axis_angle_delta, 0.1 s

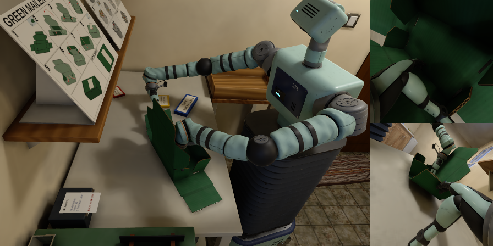R 542 -348 44, 1 36 -93, 15 92 35, 81, tips 13 -25 95, 19 108 92, 4 106 96. L 553 14 34, 17 48 -86, -20 87 45, 81, tips 15 31 88, 18 -108 91, 4 -111 91. Base. Camera 776 648 824, -29 -72 -64, -95 31 8

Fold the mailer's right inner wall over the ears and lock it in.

right position: -0.1 1.2 1.0; rotation: 0.84 0.51 0.19 2.7; thumb: 0.0 0.0 0.0; index: 0.0 0.1 -0.1; middle: 0.0 0.0 0.0
left position: 0.0 0.3 -1.2; rotation: 0.98 0.20 -0.01 2.9; thumb: 0.2 -0.3 0.2; index: 0.7 0.0 0.1; middle: 0.0 0.0 0.0
base: 0.0 0.0 0.0
